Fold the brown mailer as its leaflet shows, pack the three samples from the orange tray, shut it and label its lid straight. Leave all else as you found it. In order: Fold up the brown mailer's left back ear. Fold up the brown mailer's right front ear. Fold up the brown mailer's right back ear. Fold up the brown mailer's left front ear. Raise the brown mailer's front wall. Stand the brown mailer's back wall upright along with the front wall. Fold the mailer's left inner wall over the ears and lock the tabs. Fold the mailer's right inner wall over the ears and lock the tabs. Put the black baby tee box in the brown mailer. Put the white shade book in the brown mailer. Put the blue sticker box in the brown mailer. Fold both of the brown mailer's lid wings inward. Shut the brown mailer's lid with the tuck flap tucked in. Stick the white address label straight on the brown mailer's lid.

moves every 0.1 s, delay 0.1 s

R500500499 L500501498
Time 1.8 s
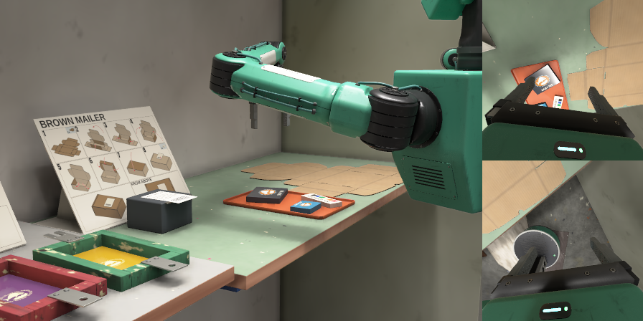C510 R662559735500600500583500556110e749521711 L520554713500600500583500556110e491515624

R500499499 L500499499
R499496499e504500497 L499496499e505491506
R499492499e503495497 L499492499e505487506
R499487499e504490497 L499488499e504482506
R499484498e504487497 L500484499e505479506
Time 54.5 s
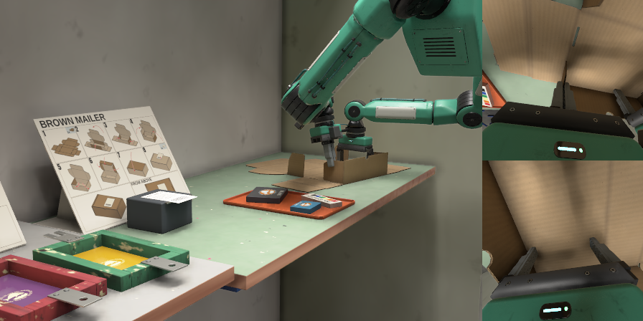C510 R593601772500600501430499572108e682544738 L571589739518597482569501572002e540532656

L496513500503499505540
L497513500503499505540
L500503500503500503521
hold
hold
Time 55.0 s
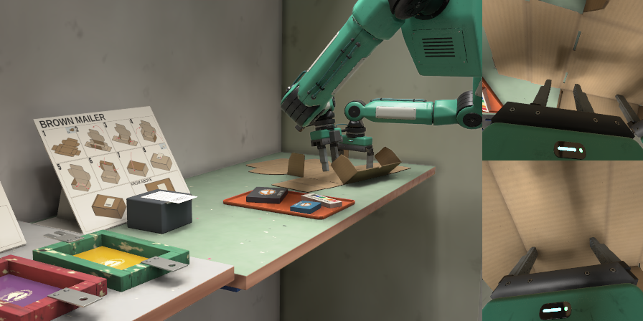C510 R593601772500600500430499572108e682544738 L570592739514598484569502573046e540533655

L499498501
L497492503
L492485507501500500500
L486479513502500502500
L477478521505501505500
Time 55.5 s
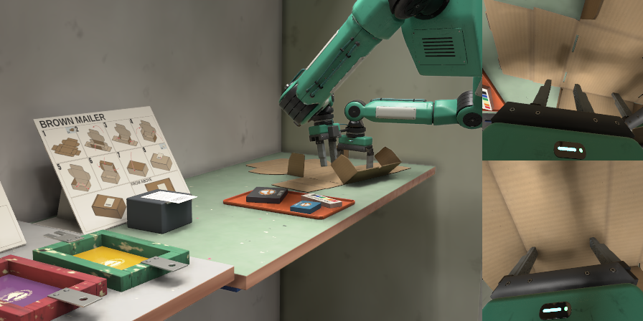C510 R593601772500600500430499572108e682544738 L567586742512598486569502573046e538530656

L469483528507502507500
L463490533508502508500
L460495536507502508500
L461498535505501506500
L465501533503500503500
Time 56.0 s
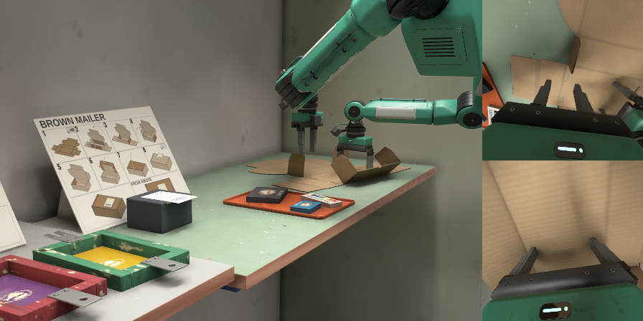C510 R593601772500600500430499572108e682544738 L550580758500600497571502571046e536523663

L472502526502500501500
L481502516
L489502508
hold
hold
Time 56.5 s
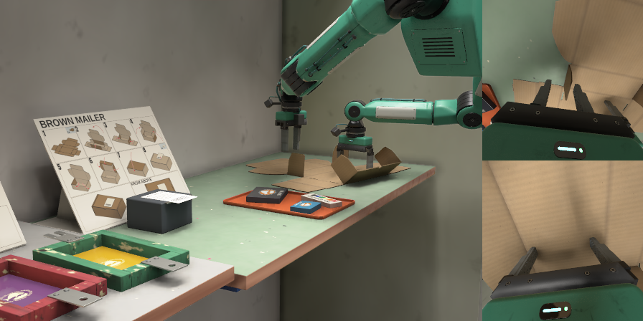C510 R593601772500600500430499572108e682544738 L539580768499600499571502571046e541514673

hold
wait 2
L500501499
L500501500
L500501501
hold
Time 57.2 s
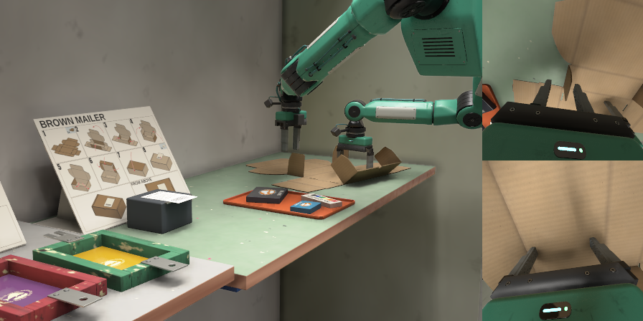C510 R593601772500600500430499572108e682544738 L539581769498600499571502571046e541514674

hold
L500501498
L500502498
L501511503501501499500
L502520508501502498494
L502524505
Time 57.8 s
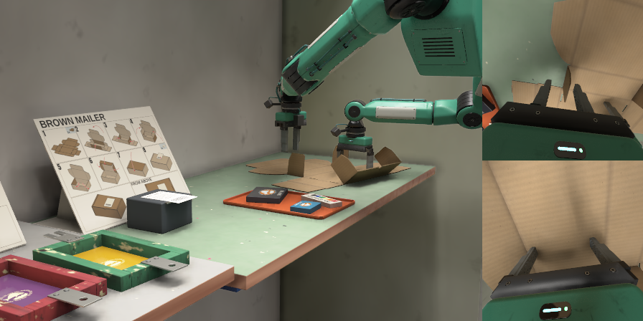C510 R593601772500600501430499572108e682544738 L540582770499600499571501570046e543514675

L501522499501501500492
L500517495
L501509494500500500492
L502502494
L502499493500500500492
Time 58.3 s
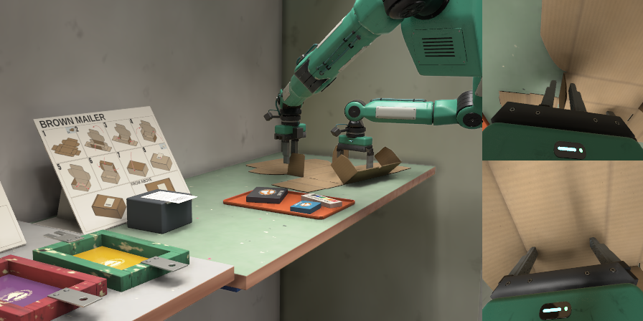C510 R593601772500600501430499572108e682544738 L540593772500600500572500569026e551512680

hold
L501498494500500500492
hold
L502498494500500499496
hold
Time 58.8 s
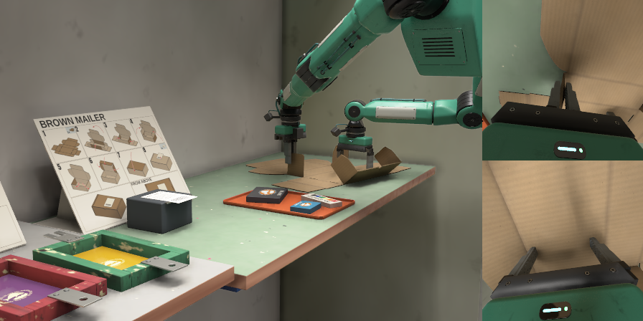C510 R593601772500600500430499572108e682544738 L540593772500600499572501569010e552512681

L501499493500500500497
hold
hold
hold
hold
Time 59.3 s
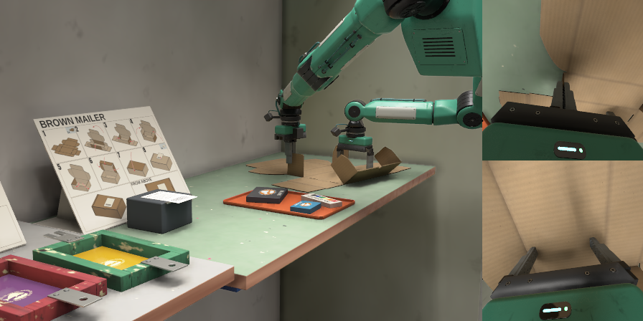C510 R593601772500600500430499572108e682544738 L540593772500600499572501569002e553511681

L501498493
L504496491499500498500
L506492488497500496500
L511487484495500494500
L515483481492501492500
R507523498 L525479489492505492500
